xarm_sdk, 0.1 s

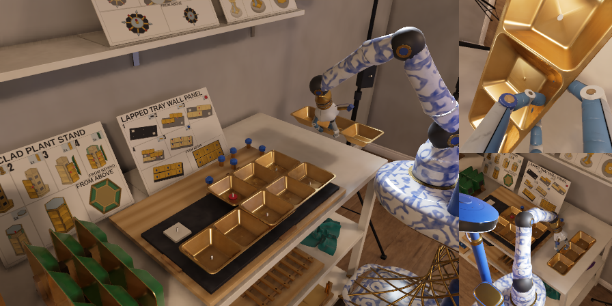R 474 -7 130, -1 -52 -85, 2 85 -52, 41, tips 0 9 135, 32 21 147, -33 21 147. Base. Camera -184 1281 810, 60 -63 -50, -72 -69 1
arm.set_servo_cartesian([473.5, -6.9, 130.3, -148.6, 0.1, 178.7])
arm.set_gripper_position(246)
arm.move_thumb(0.0, 8.6, 134.6)
arm.move_index(32.4, 20.6, 147.2)
arm.move_middle(-32.8, 20.8, 147.0)
base.move(0.0, 0.0, 0.0)

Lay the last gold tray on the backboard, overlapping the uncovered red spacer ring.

arm.set_servo_cartesian([473.5, -6.5, 130.5, -148.5, 0.1, 178.7])
arm.set_gripper_position(226)
arm.move_thumb(0.0, 17.5, 126.5)
arm.move_index(29.3, 11.7, 145.9)
arm.move_middle(-30.3, 12.7, 146.1)
base.move(0.0, 23.5, 0.0)
